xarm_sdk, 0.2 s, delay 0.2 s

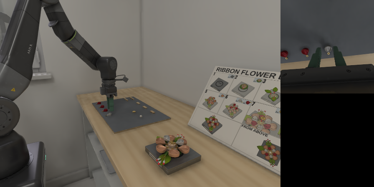R 483 180 50, 0 0 -100, -5 -100 0, 30. Base. Camera 247 -601 346, 45 85 -27, 88 -47 -1
arm.set_servo_cartesian([483.2, 180.3, 49.8, 180.0, -0.1, -2.7])
arm.set_gripper_position(235)
base.move(0.0, 0.0, 0.0)

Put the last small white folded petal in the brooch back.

arm.set_servo_cartesian([483.3, 179.8, 45.7, 180.3, 0.0, -3.2])
base.move(0.0, -0.1, 0.0)
